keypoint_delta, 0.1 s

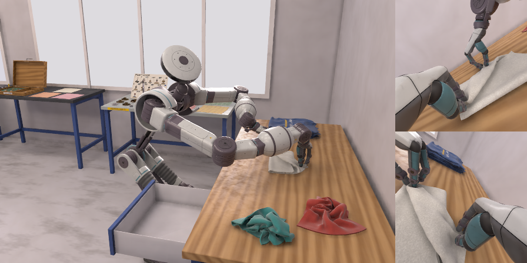R 606 764 1746, 1 100 2, 66 -2 75, 9, tips 21 40 154, 30 69 155, 6 70 155. L 480 747 1924, 32 94 -8, -91 33 24, 0, tips 21 -44 153, 31 -64 155, 5 -63 153. Base. Camera 1587, 0 31 95, 100 0 0

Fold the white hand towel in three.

R500504499506500508494500494t500505500i500494500m500495500 L500500500t505464484i497526488m501509494 B500500500
